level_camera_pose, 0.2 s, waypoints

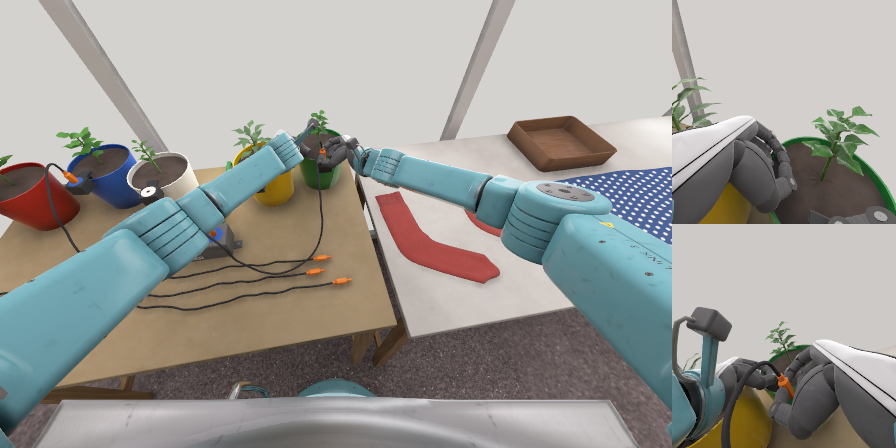R -47 435 537, -88 46 14, 17 1 99, 1, tips 18 36 104, 19 58 106, 6 45 62. L -95 466 616, 46 69 55, 76 1 -65, 0, tips 17 -39 105, 20 -50 107, 6 -44 67. Base. Head 0 54. Camera 593, 0 81 59, 100 0 0
R488609384412546514517501599001t500500500i500500500m500500500 L476617404546569555576501435000t500500500i500500500m500500500 B500500500 E500500

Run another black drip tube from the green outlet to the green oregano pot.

R489613385416546529534501594000t501517492i503484490 L476618404547569555576500435000t501498499m500500502
